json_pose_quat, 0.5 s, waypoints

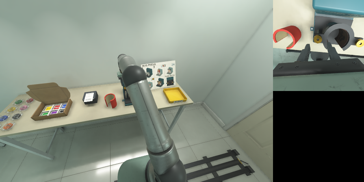R 670 103 227, 1 0 -100, 19 -98 0, 48. Base. Head -11 43. Camera 14 134 742, 72 -14 -68, -20 -98 0
{"arm": {"position": [0.670, 0.103, 0.227], "rotation": [0.001, -0.995, -0.096, -0.003], "gripper": 0.048}, "base": [0.000, 0.000, 0.000], "head": [-0.199, 0.751]}

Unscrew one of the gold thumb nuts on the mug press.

{"arm": {"position": [0.674, 0.106, 0.174], "rotation": [0.001, -0.992, -0.128, -0.003]}}
